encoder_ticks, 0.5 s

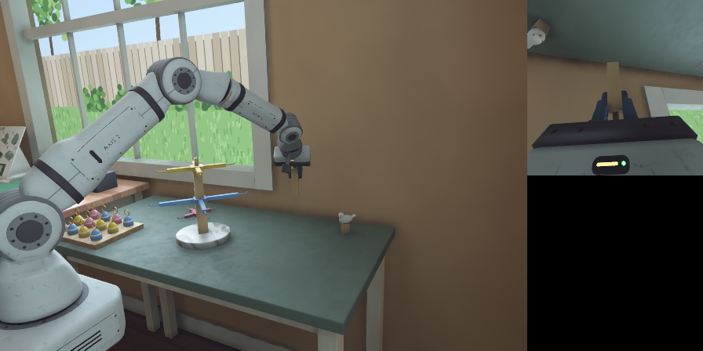R joints 20 49 70 42 36 -68, 823 -190 187, 61 20 -77, -31 95 0, 21. Torso joints 415. Camera -278 -691 487, 84 48 -24, 48 -88 -5
2281,2602,2840,2526,2462,1279,21,415

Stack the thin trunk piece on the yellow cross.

2233,2413,3014,2532,2502,1251,13,415
